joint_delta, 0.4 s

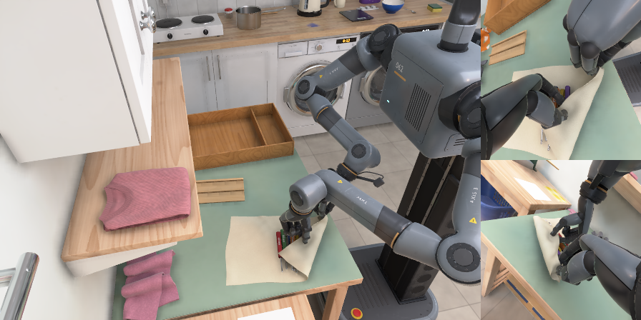R joints 43 33 -100 123 -9 -85 98, 340 58 876, 10 3 -99, 96 28 11, 0, tips 17 48 120, 24 57 125, 6 51 122, -14 43 57. L joints 28 49 -55 117 52 -77 -4, 434 130 863, -18 38 -91, -36 83 42, 0, tips 17 -38 122, 24 -53 123, 6 -44 74, -13 -40 66. Torso joints 736. Base. Camera 681 720 1699, -9 -76 -64, -99 16 -5

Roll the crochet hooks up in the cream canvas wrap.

Rt503515493i499487495m500495497r500500500 L501497498497498501500500t502484495i499516495m500500497r500499497 B500500500
